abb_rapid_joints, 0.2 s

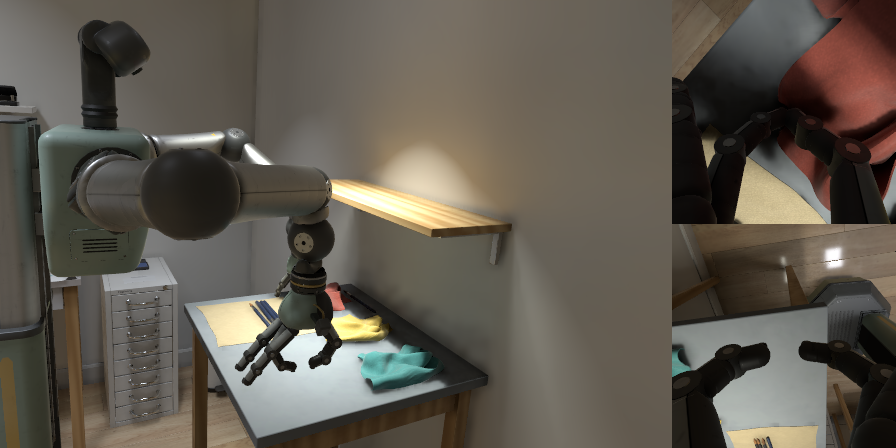R joints 144 78 -143 132 -84 7 -41, 359 -393 130, -1 -1 -100, -100 0 1, 22, tips 0 -20 129, 23 102 129, 0 19 130, -23 102 129. L joints 100 22 -124 91 -67 -7 -67, 596 197 19, 21 21 -96, 71 -70 0, 0, tips 0 9 145, 23 -85 142, 0 -2 147, -23 -83 143. Torso joints 697. Base. Camera 72 -1086 560, 42 88 -22, 91 -42 7
T_ROB_R: MoveAbsJ [143.5,78.1,-143.0,131.9,-84.1,7.0,-41.0], vmax, fine, tool0;
T_ROB_R: g_MoveTo 21.8;
T_ROB_R: Set_thumb [0.0,-20.3,128.7];
T_ROB_R: Set_index [23.0,102.2,129.1];
T_ROB_R: Set_middle [0.0,19.3,130.4];
T_ROB_R: Set_ring [-23.0,102.2,129.1];
T_ROB_L: MoveAbsJ [100.1,22.3,-123.7,91.1,-66.6,-6.9,-66.5], vmax, fine, tool0;
T_ROB_L: g_MoveTo 0.0;
T_ROB_L: Set_thumb [0.0,8.8,145.0];
T_ROB_L: Set_index [23.0,-85.5,142.2];
T_ROB_L: Set_middle [0.0,-2.1,147.4];
T_ROB_L: Set_ring [-23.0,-83.1,142.9];
Set_torso [696.9];
Set_base [0.0,0.0,0.0];

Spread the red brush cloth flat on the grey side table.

T_ROB_R: MoveAbsJ [143.5,78.1,-143.0,131.8,-84.1,7.1,-40.9], vmax, fine, tool0;
T_ROB_R: g_MoveTo 22.2;
T_ROB_R: Set_thumb [0.0,-20.9,129.2];
T_ROB_R: Set_index [23.0,102.3,129.0];
T_ROB_R: Set_middle [0.0,19.4,130.3];
T_ROB_R: Set_ring [-23.0,102.3,129.1];
T_ROB_L: MoveAbsJ [99.9,22.3,-123.8,91.0,-66.4,-7.0,-66.6], vmax, fine, tool0;
T_ROB_L: Set_thumb [0.0,-12.5,133.5];
T_ROB_L: Set_index [23.0,-88.9,139.9];
T_ROB_L: Set_middle [0.0,30.4,125.6];
T_ROB_L: Set_ring [-23.0,-77.9,145.4];
Set_base [0.1,-0.1,0.0];
